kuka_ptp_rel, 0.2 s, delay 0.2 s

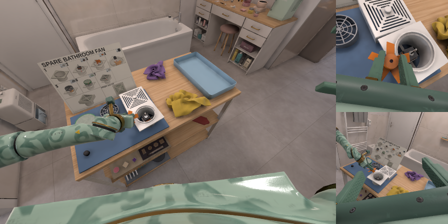R joints -16 48 68 137 -75 87 -75, 277 -320 514, 58 81 -14, 77 -47 43, 110. L joints 55 45 -89 120 31 -80 -79, 460 143 134, 70 -13 -71, -20 -98 -1, 27. Torso joints 429. Base. Camera 110 -8 635, 57 -7 -82, -11 -99 0

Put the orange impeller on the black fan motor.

L: PTP_REL {A1 0.42, A2 -4.64, A3 -0.45, A4 -5.63, A5 -1.04, A6 3.26, A7 -2.22}
L: GRIP(0.5)
